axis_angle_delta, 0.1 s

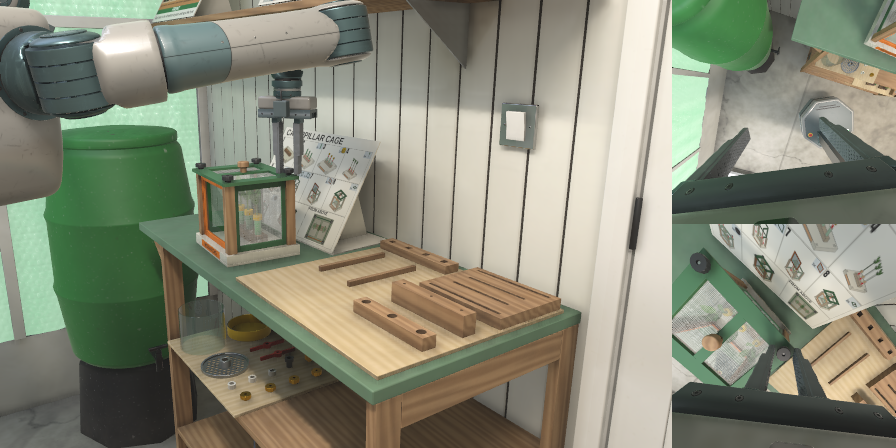R 640 -206 213, 0 0 -100, 21 -98 0, 34. L 397 420 338, 0 0 -100, 0 -100 0, 128. Base. Camera -484 -1012 456, 83 50 -26, 52 -86 0

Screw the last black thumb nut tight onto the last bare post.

right position: 0.0 0.0 0.0; rotation: 0.00 0.00 1.00 20.1
left rotation: 0.72 -0.70 -0.01 0.1
base: 0.0 0.0 0.0
